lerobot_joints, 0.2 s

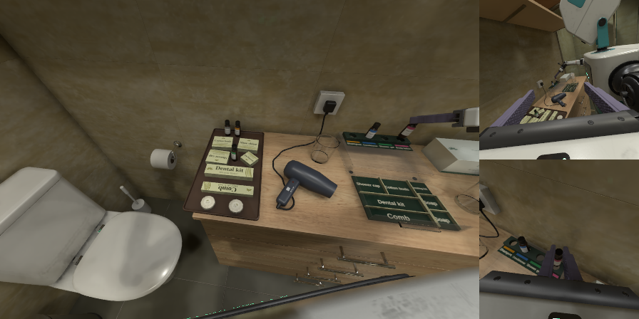R joints 42 81 -35 47 -61 54 -54, 533 -728 152, 79 6 -62, 6 -100 -1, 19. L joints 1 45 56 126 -35 92 -32, 249 255 383, 18 -98 -7, -98 -18 -9, 128. Torso joints 371. Base. Camera 148 -13 489, 66 -11 -74, -17 -99 0
{"right_j1.pos": 42.0, "right_j2.pos": 80.7, "right_j3.pos": -34.7, "right_j4.pos": 47.1, "right_j5.pos": -60.6, "right_j6.pos": 54.3, "right_j7.pos": -53.6, "right_grip.pos": 15, "left_j1.pos": 0.7, "left_j2.pos": 44.7, "left_j3.pos": 56.0, "left_j4.pos": 126.1, "left_j5.pos": -34.6, "left_j6.pos": 92.5, "left_j7.pos": -31.6, "left_grip.pos": 100, "t1.pos": 371.4, "forward.pos": 0.0, "left.pos": 0.0, "turn_left.pos": 0.0}

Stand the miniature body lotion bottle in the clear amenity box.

{"right_j1.pos": 39.0, "right_j2.pos": 81.6, "right_j3.pos": -34.8, "right_j4.pos": 48.4, "right_j5.pos": -58.0, "right_j6.pos": 52.3, "right_j7.pos": -54.6, "right_grip.pos": 12, "left_j1.pos": 0.7, "left_j2.pos": 44.7, "left_j3.pos": 56.0, "left_j4.pos": 126.1, "left_j5.pos": -34.6, "left_j6.pos": 92.5, "left_j7.pos": -31.6, "left_grip.pos": 100, "t1.pos": 371.4, "forward.pos": -0.1, "left.pos": 0.0, "turn_left.pos": 0.0}
